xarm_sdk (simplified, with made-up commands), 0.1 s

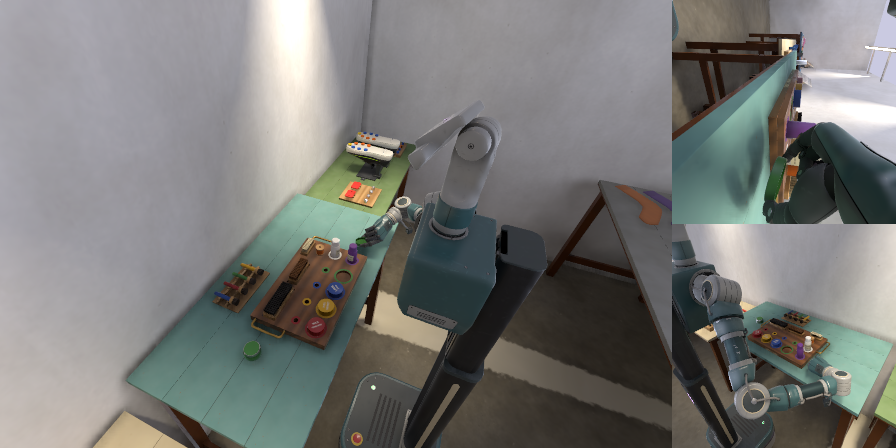R 329 -399 838, 77 26 -59, -21 97 15, 32, tips 15 14 124, 15 78 125, 6 44 67, -10 40 60, -21 40 55. Base. Camera 84 564 1754, 28 -71 -64, -92 -39 3
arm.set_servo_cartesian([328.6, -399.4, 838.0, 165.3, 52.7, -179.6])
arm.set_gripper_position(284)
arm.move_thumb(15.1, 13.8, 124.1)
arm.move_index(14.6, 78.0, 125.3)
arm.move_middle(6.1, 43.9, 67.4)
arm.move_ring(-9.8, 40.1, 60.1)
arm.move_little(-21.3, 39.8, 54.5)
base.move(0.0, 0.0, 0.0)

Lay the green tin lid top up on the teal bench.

arm.set_servo_cartesian([329.9, -400.8, 843.0, 157.7, 45.9, -189.4])
arm.set_gripper_position(154)
arm.move_thumb(16.0, 28.5, 122.2)
arm.move_index(16.1, 62.5, 123.1)
arm.move_middle(6.1, 43.9, 65.7)
arm.move_ring(-9.8, 40.6, 58.3)
arm.move_little(-21.1, 40.3, 53.5)
base.move(-0.2, 0.1, 0.0)
